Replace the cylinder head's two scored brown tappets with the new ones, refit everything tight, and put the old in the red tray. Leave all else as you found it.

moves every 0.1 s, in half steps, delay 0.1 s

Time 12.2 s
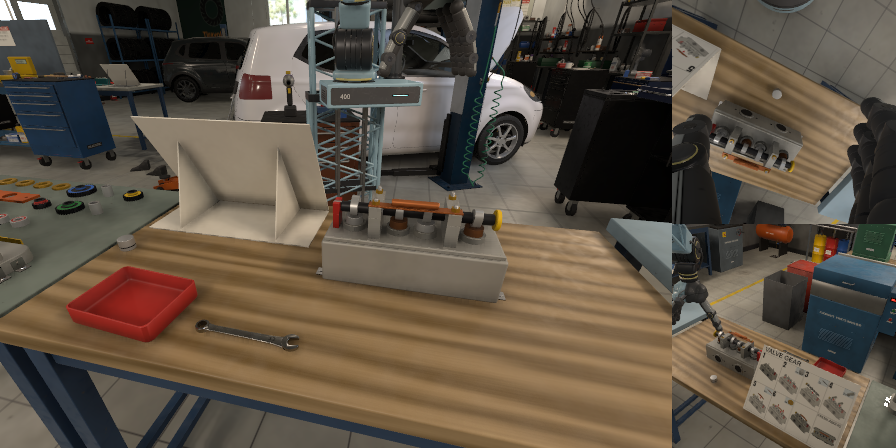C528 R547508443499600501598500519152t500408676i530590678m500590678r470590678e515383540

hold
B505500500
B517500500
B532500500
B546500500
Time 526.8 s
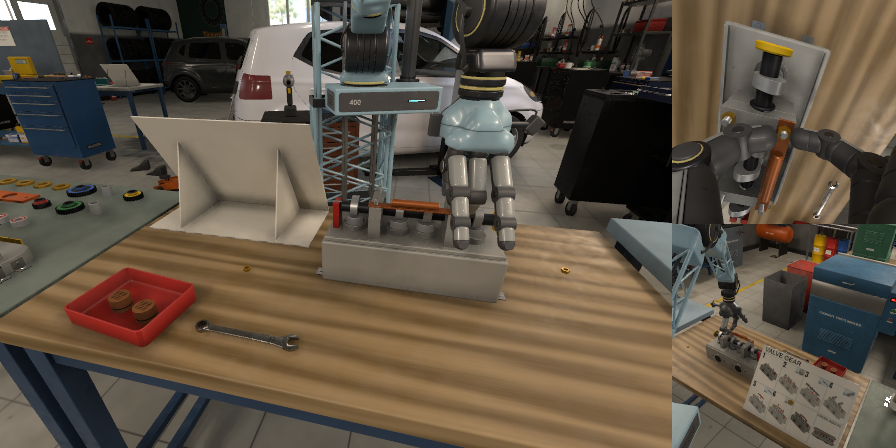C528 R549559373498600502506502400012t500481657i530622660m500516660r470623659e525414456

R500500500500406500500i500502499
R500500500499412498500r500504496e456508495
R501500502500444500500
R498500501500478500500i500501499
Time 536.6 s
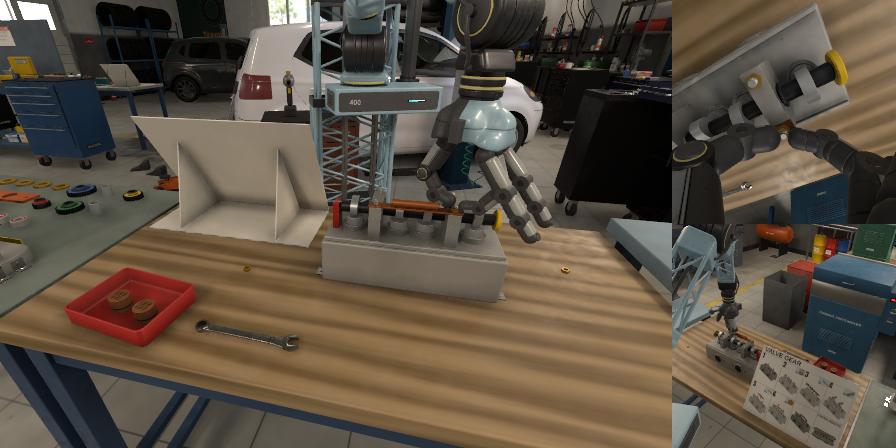C528 R549560373497600501573502432006t500484658i530624657m500514660r470622660e515416455

R501500502500506500500t500503498i500498502m500493497r500502499
R500502500500514500500t500508495i500493506m500486492r500498502
R500502500500532500500t500513492m500480487r500494505
R500500500500552500500i500492506r500492506
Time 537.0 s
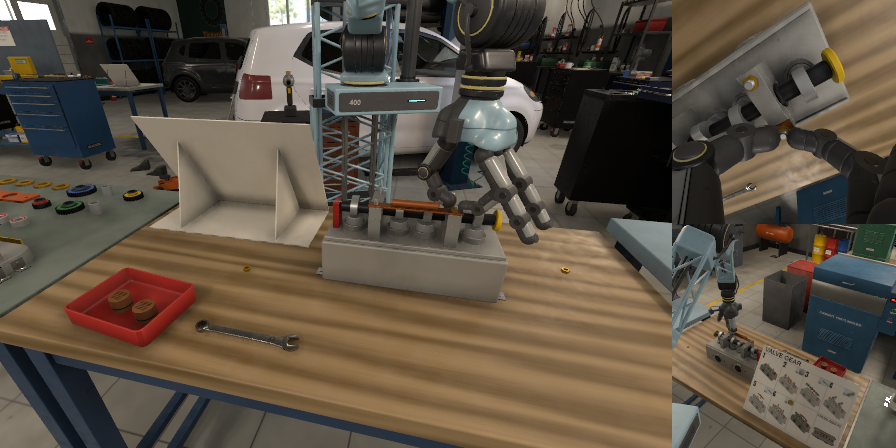C528 R549559373497600501568502427006t500484658i530621661m500513660r470621660e516416455

R500500500502564499500t500514492i500492506m500479487r500492506
R500500500502566499500i500492506r500492506
R500502500500564500500i500492505r500492505
R500502500500564500500i500492505r500493505
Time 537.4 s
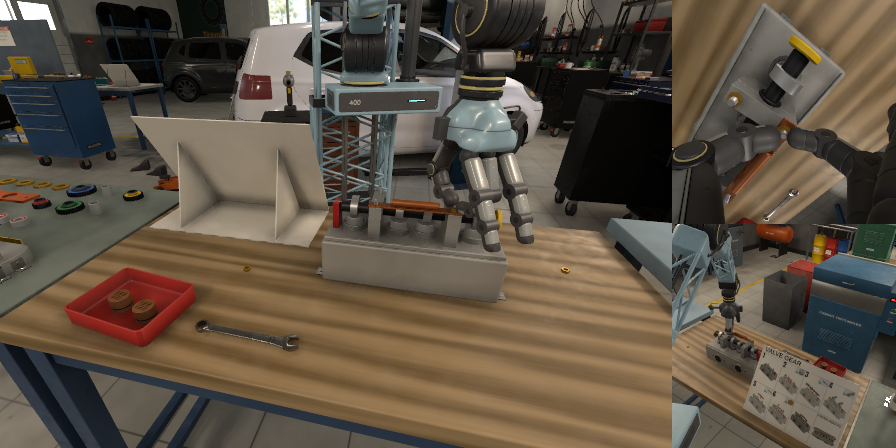C528 R549559373499600502530503405005t500485658i530611668m500513660r470611668e521415455

R500502500500564500500i500492505
R500502500500564500500i500492505r500496502
R500502500500564500500i500494503r500501499
R500502500500566500500i500497501r500501499
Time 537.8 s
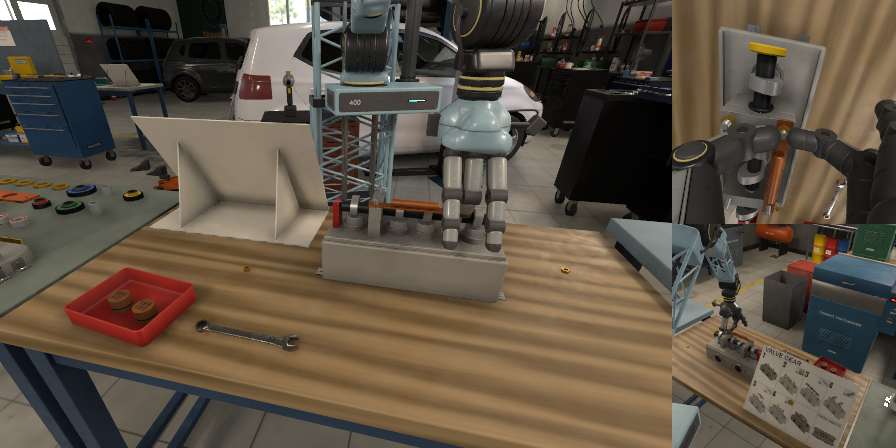C528 R549559373500600503485503401005t500485658i530601674m500513660r470604673e526414456

R500502500501566502500i500498500r500497501
R500502500501564502500i500497501e521500503
R500502500500564500500i500496502r500495502
R500502500500562500500m500478486r500495502
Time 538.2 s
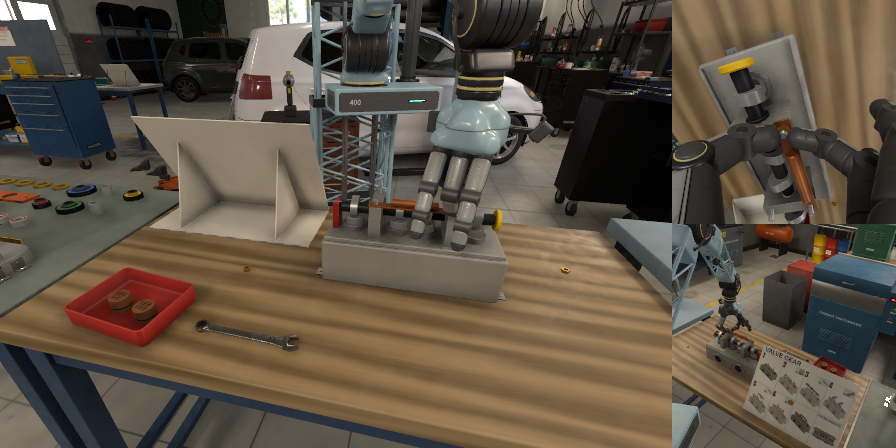C528 R549559373500600503442503418006t500484658i530597675m500514660r470602673e531414457

R500502500500540500500r500494503
R500504500500516500500
hold
hold
